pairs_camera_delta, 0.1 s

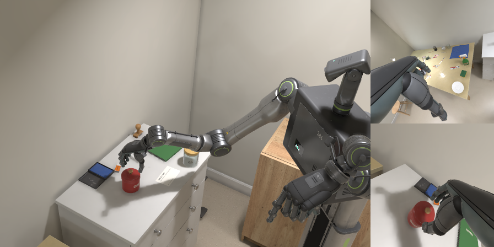R -247 201 1993, -7 80 60, -90 -31 30, 70, tips 18 13 148, 25 100 149, 5 101 150, -15 100 145, -32 101 130. L 290 243 1149, -7 79 60, 96 -10 25, 83, tips 18 13 147, 18 -124 147, 7 -52 88, -12 -47 79, -25 -47 71. Camera 1521, 7 -79 -60

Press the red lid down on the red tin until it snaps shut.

R: position x=+35 y=-20 z=-39 rotation rx=+0.0 ry=+0.1 rz=-0.2 grip=+18 thumb thumb_x=+0 thumb_y=-11 thumb_z=+0 index index_x=+0 index_y=+11 index_z=+0 middle middle_x=+0 middle_y=+9 middle_z=-1 ring ring_x=+0 ring_y=+11 ring_z=+0 little little_x=+0 little_y=+8 little_z=-1 | L: position x=+0 y=+1 z=+0 rotation rx=+0.1 ry=+0.0 rz=+0.0 grip=+1 thumb thumb_x=+0 thumb_y=+0 thumb_z=+0 index index_x=+1 index_y=+0 index_z=+0 middle middle_x=+0 middle_y=+0 middle_z=+1 ring ring_x=+0 ring_y=+0 ring_z=+0 little little_x=+0 little_y=+0 little_z=+0
